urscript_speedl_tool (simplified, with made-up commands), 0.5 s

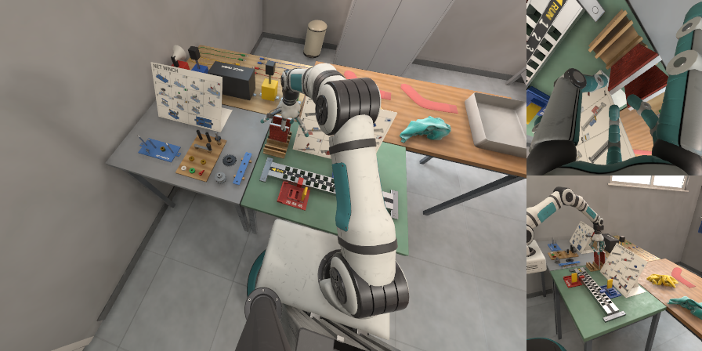R 113 731 664, 2 100 5, 38 -5 92, 43, tips 0 -29 147, 111 -36 131, 17 24 147, -18 24 147, -113 -37 129. Base. Camera 925, 0 89 46, 100 0 0

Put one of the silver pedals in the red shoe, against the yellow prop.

speedl(in_tool([0.062, 0.010, 0.014, 0.00, 0.00, -0.15]), a=5)
rq_move(186)
set_thumb([0.000, 0.000, 0.000])
set_index([0.000, 0.000, 0.000])
set_middle([0.000, 0.000, 0.000])
set_ring([0.000, 0.000, 0.000])
set_little([0.000, 0.000, 0.000])
set_base([0.000, 0.000, 0.000])
